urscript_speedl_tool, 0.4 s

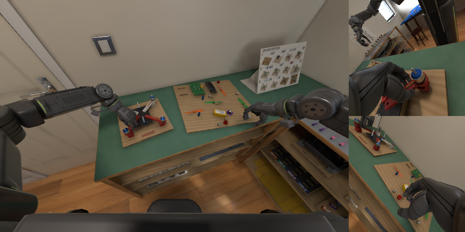R 323 390 301, 0 100 0, -49 0 87, 27, tips 13 19 105, 20 59 105, 5 59 105, -8 34 55, -18 32 50. L -226 496 346, 0 100 -2, -93 1 38, 14, tips 13 -27 104, 20 -53 105, 5 -53 104, -8 -36 47, -18 -35 43. Base. Head 0 50. Camera 563, 0 77 64, 100 0 0

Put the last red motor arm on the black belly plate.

speedl(in_tool([0.000, 0.000, 0.000, 0.00, 0.00, 0.00]), a=5) # right
rq_move(170) # right
set_thumb([0.000, 0.000, 0.000]) # right
set_index([0.000, 0.000, 0.000]) # right
set_middle([0.000, 0.000, 0.000]) # right
set_ring([0.000, 0.000, 0.000]) # right
set_little([0.000, 0.000, 0.000]) # right
speedl(in_tool([0.000, 0.000, 0.012, 0.00, 0.00, 0.00]), a=5) # left
rq_move(255) # left
set_thumb([0.000, 0.000, 0.000]) # left
set_index([0.000, 0.000, 0.000]) # left
set_middle([0.000, 0.000, 0.000]) # left
set_ring([0.000, 0.000, 0.000]) # left
set_little([0.000, 0.000, 0.000]) # left
set_base([0.000, 0.000, 0.000])
set_head([0.00, 0.00])
